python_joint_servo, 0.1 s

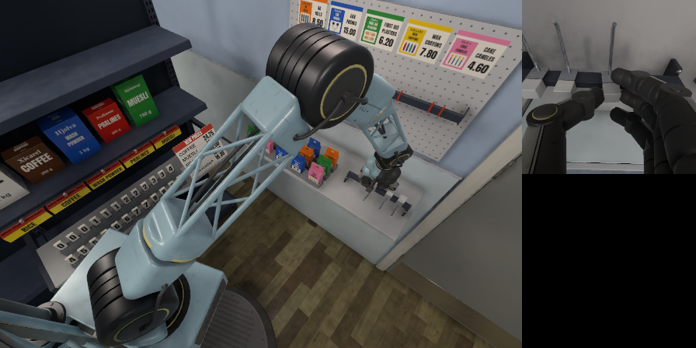R joints 37 47 -2 92 19 22 -123, 718 -486 60, 32 -12 -94, 37 93 0, 18, tips 0 -18 174, 30 11 175, 0 24 179, -30 13 175. Torso joints 544. Base. Camera 44 -285 835, 57 24 -78, 35 -94 -4
arm.servo_j([0.650, 0.829, -0.029, 1.613, 0.330, 0.382, -2.140])
arm.gripper.move(0.018)
arm.move_thumb(0.000, -0.018, 0.174)
arm.move_index(0.030, 0.011, 0.175)
arm.move_middle(0.000, 0.024, 0.179)
arm.move_ring(-0.030, 0.013, 0.175)
torso.move(0.544)
base.move(0.000, 0.000, 0.000)

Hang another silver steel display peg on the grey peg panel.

arm.servo_j([0.646, 0.809, -0.035, 1.614, 0.324, 0.400, -2.131])
arm.gripper.move(0.004)
arm.move_thumb(0.000, -0.014, 0.173)
arm.move_index(0.030, 0.013, 0.176)
arm.move_middle(0.000, 0.013, 0.176)
arm.move_ring(-0.030, 0.015, 0.176)
